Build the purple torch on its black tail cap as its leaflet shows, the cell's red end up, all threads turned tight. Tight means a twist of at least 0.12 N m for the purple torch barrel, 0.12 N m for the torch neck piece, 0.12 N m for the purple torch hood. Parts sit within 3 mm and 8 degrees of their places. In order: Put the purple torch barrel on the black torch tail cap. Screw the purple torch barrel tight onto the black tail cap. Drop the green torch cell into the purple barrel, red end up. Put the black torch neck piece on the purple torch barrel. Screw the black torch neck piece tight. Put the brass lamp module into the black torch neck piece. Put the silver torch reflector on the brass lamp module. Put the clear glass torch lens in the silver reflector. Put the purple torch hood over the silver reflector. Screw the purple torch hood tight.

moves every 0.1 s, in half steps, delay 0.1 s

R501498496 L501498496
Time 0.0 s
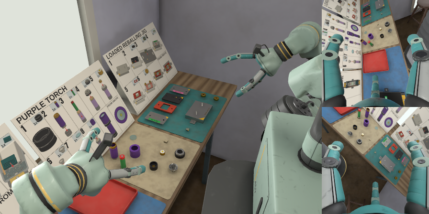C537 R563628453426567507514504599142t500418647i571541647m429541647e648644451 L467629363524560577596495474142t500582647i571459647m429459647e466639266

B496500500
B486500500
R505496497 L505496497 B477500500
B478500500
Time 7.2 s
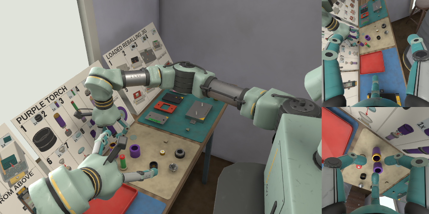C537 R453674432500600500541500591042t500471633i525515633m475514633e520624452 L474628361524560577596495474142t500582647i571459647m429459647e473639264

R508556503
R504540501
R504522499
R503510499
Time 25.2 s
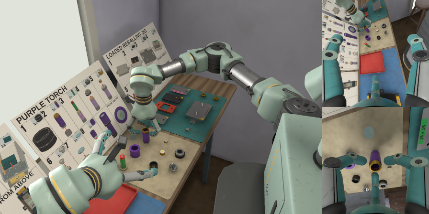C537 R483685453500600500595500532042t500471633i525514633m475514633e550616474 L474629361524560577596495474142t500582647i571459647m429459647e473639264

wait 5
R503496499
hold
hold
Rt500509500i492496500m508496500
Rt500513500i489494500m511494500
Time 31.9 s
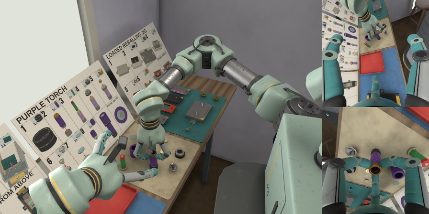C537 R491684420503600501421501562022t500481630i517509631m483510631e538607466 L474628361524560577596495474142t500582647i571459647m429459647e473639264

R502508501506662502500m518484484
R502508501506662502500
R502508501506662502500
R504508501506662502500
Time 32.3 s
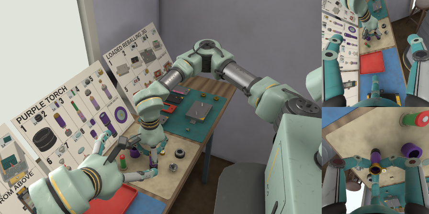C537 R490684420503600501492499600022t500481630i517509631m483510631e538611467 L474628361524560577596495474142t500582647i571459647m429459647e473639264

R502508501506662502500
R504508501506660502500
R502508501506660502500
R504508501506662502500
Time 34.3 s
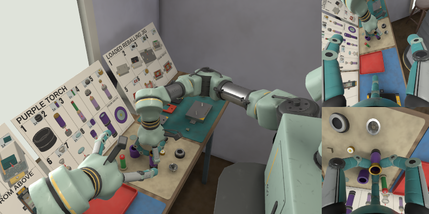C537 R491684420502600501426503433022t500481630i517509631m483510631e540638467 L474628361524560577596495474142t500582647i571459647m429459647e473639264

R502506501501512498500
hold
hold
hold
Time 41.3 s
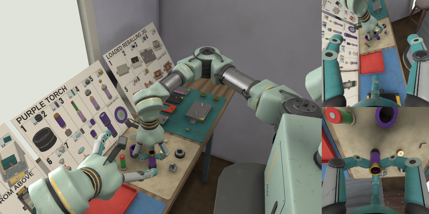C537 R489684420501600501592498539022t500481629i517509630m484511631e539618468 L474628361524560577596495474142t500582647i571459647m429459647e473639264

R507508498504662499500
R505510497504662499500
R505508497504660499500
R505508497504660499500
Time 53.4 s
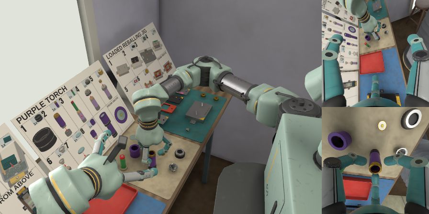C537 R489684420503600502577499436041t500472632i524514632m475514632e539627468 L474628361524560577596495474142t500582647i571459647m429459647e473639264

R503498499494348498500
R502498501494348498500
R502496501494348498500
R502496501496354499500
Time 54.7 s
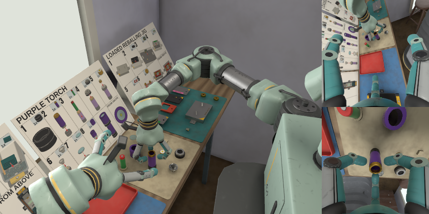C537 R489684420503600501578497563040t500473632i524514632m476514632e538617468 L474628361524560577596495474142t500582647i571459647m429459647e473639264

Rt500509500i491495500m510494500
Rt500500498i495497496m505497496
Rt500507493i486491488m514492488
Rt500514488i478487479m521488480
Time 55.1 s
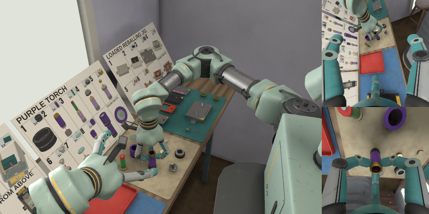C537 R489684420503600501578497563023t500481632i517510633m483509633e538617468 L474628361524560577596495474142t500582647i571459647m429459647e473639264

Rt500515489
Ri479489482m520489483
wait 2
R502516501
R503534503500506500500
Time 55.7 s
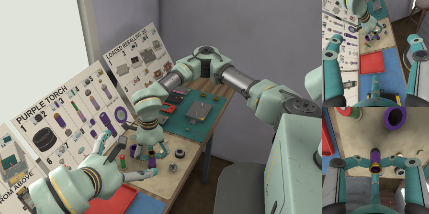C537 R489684420503600501578497563022t500481631i517509632m484509631e538617468 L474628361524560577596495474142t500582647i571459647m429459647e473639264

R503536503502542501500
R505534504502580501500
R505532504504616499500
R505530504503632499500
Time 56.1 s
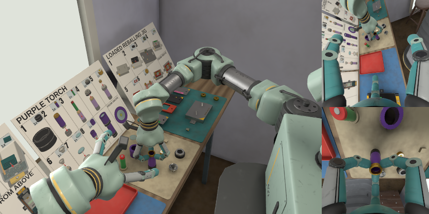C537 R489685420501600501586498551022t500481630i517509630m484510629e539619468 L475628360524559577596495474142t500582647i571459647m429459647e473639264

R505530504504640499500
R505530504504642499500
R508530503504642499500
R508528503504642499500
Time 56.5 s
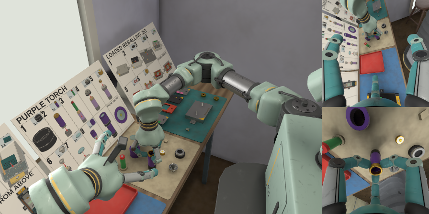C537 R489685420501600502599499484023t500481629i517510629m483510628e539623468 L474628361524559577596495474142t500582647i571459647m429459647e473639264

R508528503503642499500
R508528503503644499500
R508528503503644499500
R508528503504644499500
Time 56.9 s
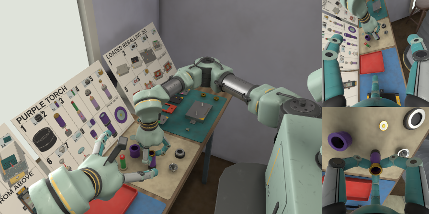C537 R489685420502600501563500422023t500481629i518509629m484510628e539628468 L474628361524559577596495474142t500582647i571459647m429459647e473639264

R508528503504644499500
R506526502504636499500
R506526502503602499500
R506526502501564498500
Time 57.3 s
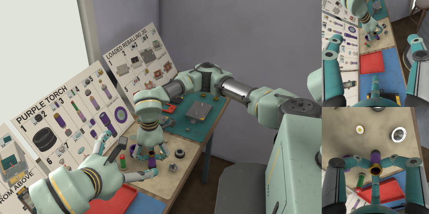C537 R489685420502600502495502400023t500481629i518509629m484510628e539633467 L474628361524559577596495474142t500582647i571459647m429459647e473639264

R506526502501530498500
hold
hold
hold
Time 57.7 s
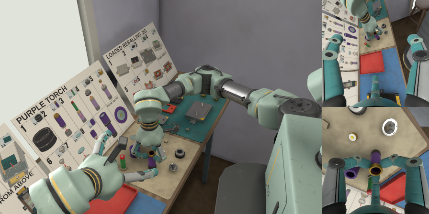C537 R489685420501600501469502405023t500481629i518509629m484510628e540635467 L474628361524559577596495474142t500582647i571459647m429459647e473639264

hold
hold
R504512501t500511494i482490489m517490490
R504500499t500504498i492496497m507496497
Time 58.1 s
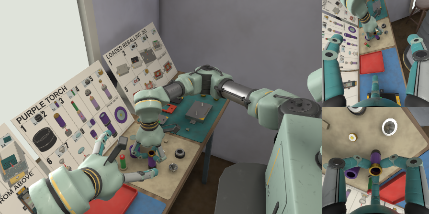C537 R489685420501600501468502405023t500481629i518509629m483510628e540636467 L474628361524559577596495474142t500582647i571459647m429459647e473639264

R504494499t500499500i500500501m501500500
R504490499t500498500i501501500m499501500
R504476499t500497500i503502500m497502500
R501460498500496500500t500496500i503502499m497502500
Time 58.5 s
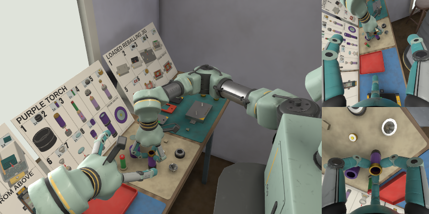C537 R489685421503600501468502405025t500479630i519510630m483510629e539635467 L474629361524560577596495474142t500582647i571459647m429459647e473639264

R490444499500474500500i502502500
R473440497498446499500t500496501i502502501m497502501
R449452495497414501500t500497502i502502502m497502502
R426468494497394501500t500497502i503502502m496502503
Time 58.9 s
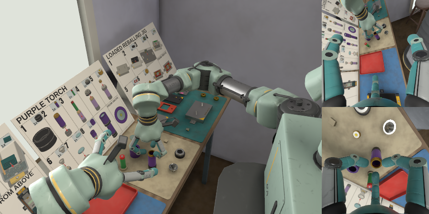C537 R488679421503600501477502403032t500476630i521512630m480512629e538630467 L474628361524560577596495474142t500582647i571459647m429459647e473639264

R411484495497384503500t500498502i502502502
R406492496497380503500
R410498497497388503500m499500501
R421502497497398503500
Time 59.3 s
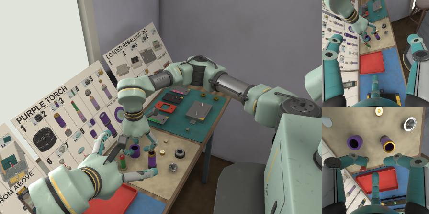C537 R476675420502600501533500405039t500472632i524514632m477514632e531623462 L474628361524560577596495474142t500582647i571459647m429459647e473639264

R440506497499420502500
R459508497499440502500
R477506499501464503500
R492504499
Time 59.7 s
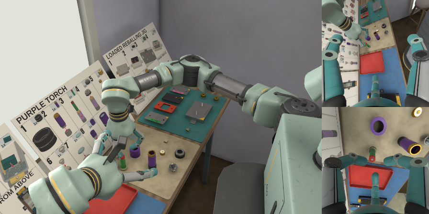C537 R465676419501600500572499431039t500472633i524514632m476514632e525620457 L474628361524560577596495474142t500582647i571459647m429459647e473639264

hold
hold
hold
hold
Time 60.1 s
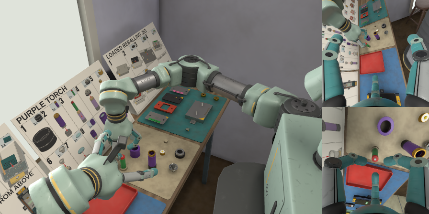C537 R464677419500600500578500437039t500472633i524514632m476514632e524620456 L474628361524560577596495474142t500582647i571459647m429459647e473639264

hold
R503508499t500502499i499499499m502499499
R501520498t500508497i491495496m509495495
R501536498t500502499i498499499m502499499
R501544498t500507498i491495496m509495496
R501540498t500499502i502501503m498501503
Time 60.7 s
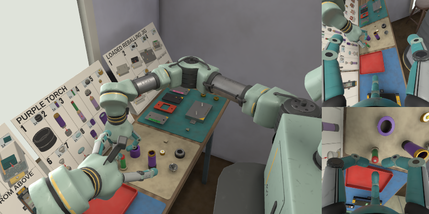C537 R464679419500600501577500437028t500477631i519511630m481511630e524621456 L474628361524560577596495474142t500582647i571459647m429459647e473639264

R503530499t500502499i496497499m504498499
Rt500497502i504502503m496502503
hold
hold
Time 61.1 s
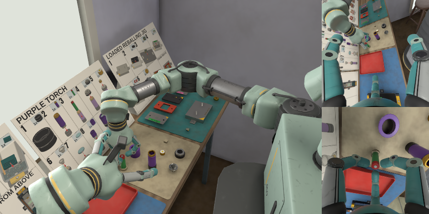C537 R464685419500600500577500437025t500478631i517510631m483510631e524625456 L474629361524560577596495474142t500582647i571459647m429459647e473639264

hold
Rt500505500i497498500m503498500
Rt500512500i490494500m510494500
Rt500504498i496498498m504498498
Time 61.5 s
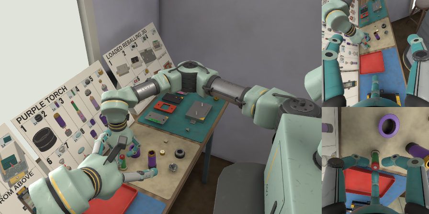C537 R464685419500600500577500437027t500479633i519511632m481511632e524625456 L474628361524560577596495474142t500582647i571459647m429459647e473639264

Rt500501500i498499500m502499500
Rt500502500m500501500
Rt500502501i501501501m499501501
Rt500504500
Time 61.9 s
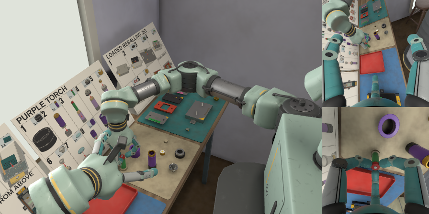C537 R464685419500600500577500437018t500485632i515509632m485509632e524625456 L474628361524560577596495474142t500582647i571459647m429459647e473639264

Rt500502499i496497498m504497498
Rt500507495i489493493m511493493
Rt500499500i499499500m501499500
Rt500504498i495498497m505498497
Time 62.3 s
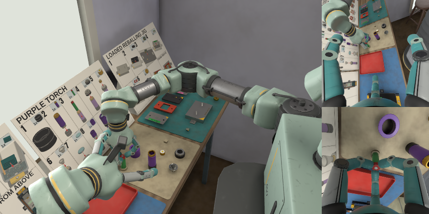C537 R464685419500600500577500437013t500487631i514507631m486507631e524625456 L474628361524560577596495474142t500582647i571459647m429459647e473639264

Rt500509495i489495493m511495493
R503496499t500513491i484492487m516492487
R503484499t500511492m515491488
R503466499500494500500i485491488
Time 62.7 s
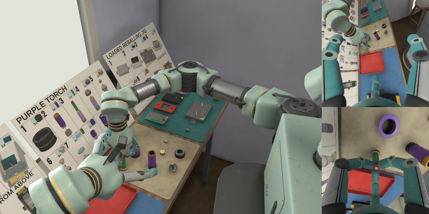C537 R464685419500600500577500437013t500488631i514508631m486508631e524625456 L474628361524560577596495474142t500582647i571459647m429459647e473639264

R503438499500470500500
R504414499500440500500
R519392500500408500500t500510493
R540386501500386500500
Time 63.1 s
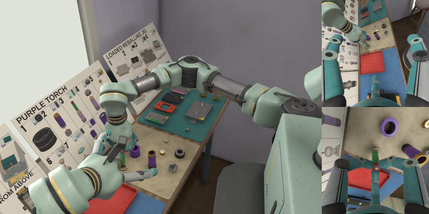C537 R464677419500600501587500450012t500488631i514508631m486508631e524620456 L474629361524560577596495474142t500582647i571459647m429459647e473639264

R575404502498374499500e547432535
R606434504498370499500
R621466505500378500500
R617488504500392500500
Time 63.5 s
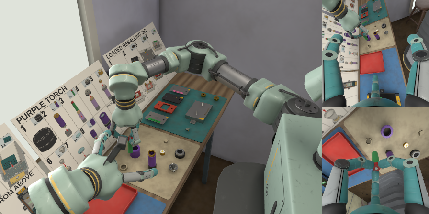C537 R474663420500600500599500512012t500488631i514508631m486508631e530609460 L474628361524559577596495474142t500582647i571459647m429459647e473639264

R592502502501414498500
R566510499501436498500
R539508498501462498500
hold
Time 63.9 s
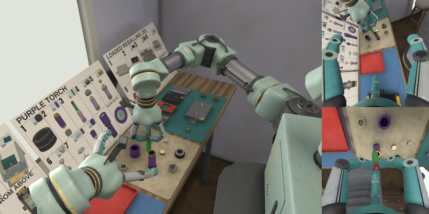C537 R488663420499600500584500555012t500488631i514508631m486508631e540607467 L474628361524560577596495474142t500582647i571459647m429459647e473639264

R509500499
R504498499498498499500
hold
hold
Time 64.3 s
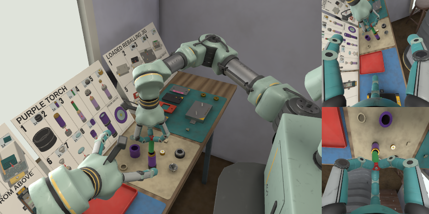C537 R489664420500600500581500559012t500488631i514508631m486508631e541607468 L474629361524560577596495474142t500582647i571459647m429459647e473639264

R501498498500500500500
hold
R499502496506500494500
R499504496510500489500
R499504496
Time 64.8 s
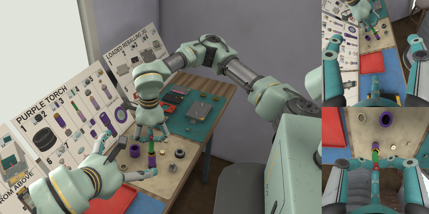C537 R489664420501600500581500559012t500488631i514508631m486508631e541607468 L474628361524560577596495474142t500582647i571459647m429459647e473639264

hold
R501500498503500497500
hold
hold
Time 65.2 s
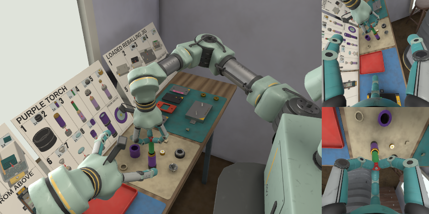C537 R489665420505600504581493559012t500488631i514508631m486508631e538606466 L474629361524560577596495474142t500582647i571459647m429459647e473639264

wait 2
Rt500510494i484492488m516492488
R503500499
R503504499
R503508499
R503512499
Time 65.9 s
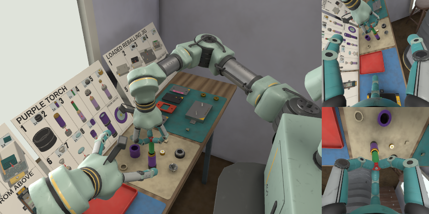C537 R489665420506600504581493559012t500488631i514508631m486508632e537606466 L474628361524560577596495474142t500582647i571459647m429459647e473639264

R503512499
R503514499
R503514499
R503514499
